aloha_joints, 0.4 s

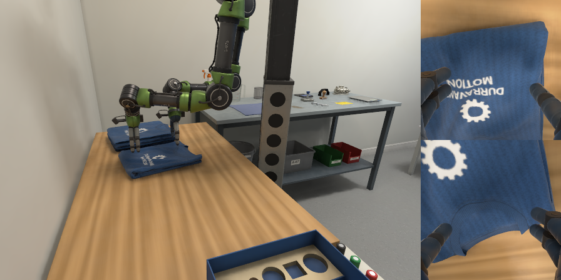R joints -45 3 92 -143 81 -71, 336 129 887, 0 0 -100, 42 -91 0, 97, tips 0 -58 146, 12 56 147, -12 56 147. L joints 12 -1 97 38 -84 104, 487 245 887, 2 2 -100, 46 -89 -1, 97, tips 0 58 146, 12 -56 147, -12 -57 147. Torso joints 748. Base. Camera -36 1163 1284, 18 -92 -35, -98 -19 0
[0.217, -0.011, 1.686, 0.658, -1.471, 1.820, 0.77, 0.000, 0.058, 0.146, 0.012, -0.056, 0.147, -0.012, -0.057, 0.147, -0.788, 0.055, 1.609, -2.489, 1.416, -1.232, 0.77, 0.000, -0.058, 0.146, 0.012, 0.056, 0.147, -0.012, 0.056, 0.147, 0.748, 0.000, 0.000, 0.000]

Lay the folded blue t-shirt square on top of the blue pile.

[0.152, 0.007, 1.620, 0.618, -1.308, 1.973, 0.54, 0.000, 0.045, 0.146, 0.012, -0.043, 0.147, -0.012, -0.043, 0.147, -0.698, 0.051, 1.568, -2.467, 1.481, -1.385, 0.54, 0.000, -0.045, 0.146, 0.012, 0.043, 0.147, -0.012, 0.043, 0.147, 0.748, 0.000, 0.000, 0.000]
